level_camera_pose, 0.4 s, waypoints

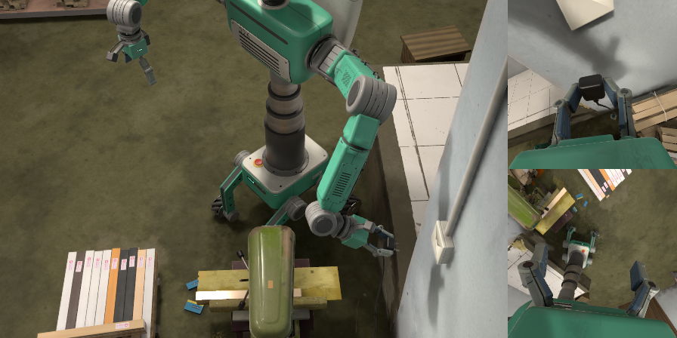R -400 1193 1358, 0 100 0, -63 0 77, 116. L 295 1425 877, 86 51 -9, -17 11 -98, 36. Base. Camera 2330, -4 77 63, 100 5 0
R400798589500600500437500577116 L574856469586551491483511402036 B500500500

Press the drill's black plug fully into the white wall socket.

L585840460592540499498502400026
